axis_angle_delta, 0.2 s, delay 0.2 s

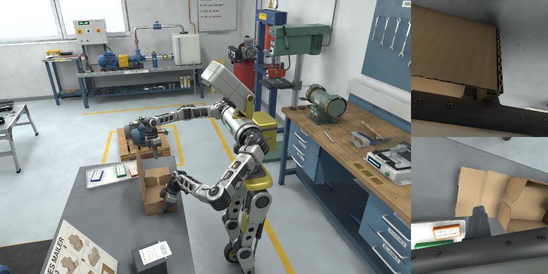R 487 -227 132, -4 21 -98, -41 89 20, 0. L 500 118 26, 49 -1 -87, 2 100 0, 9. Base. Camera 517 1270 1007, -19 -87 -46, -97 23 -3

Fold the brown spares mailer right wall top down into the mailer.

right position: 0.0 -3.0 -0.9; rotation: 0.17 0.14 -0.98 17.7
left position: 0.0 0.0 -0.1; rotation: 0.16 -0.98 0.08 0.3; gripper: 0.7
base: 0.0 0.0 0.0
